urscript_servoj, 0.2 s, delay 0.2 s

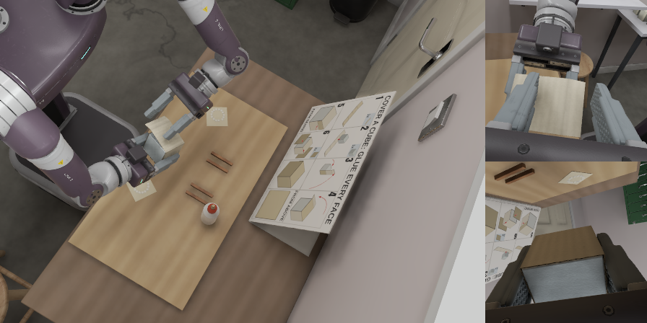R joints 7 18 48 97 -85 -63 18, 450 -36 165, 31 86 -41, -94 34 0, 66. L joints -1 27 37 76 -118 -84 -143, 426 -13 233, -31 -88 -37, -94 34 -2, 58. Torso joints 678. Base. Camera 661 -338 1136, -3 36 -93, 86 48 16
servoj([0.1203, 0.3180, 0.8323, 1.6962, -1.4813, -1.1053, 0.3186]) # right
rq_move(75) # right
servoj([-0.0150, 0.4754, 0.6402, 1.3212, -2.0576, -1.4740, -2.4977]) # left
rq_move(96) # left
set_torso([0.678])
set_base([0.000, 0.000, 0.0000])

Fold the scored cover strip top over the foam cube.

rq_move(101) # right
servoj([-0.0230, 0.4847, 0.6564, 1.3252, -2.0528, -1.4568, -2.5208]) # left
set_base([0.000, 0.000, 0.0004])
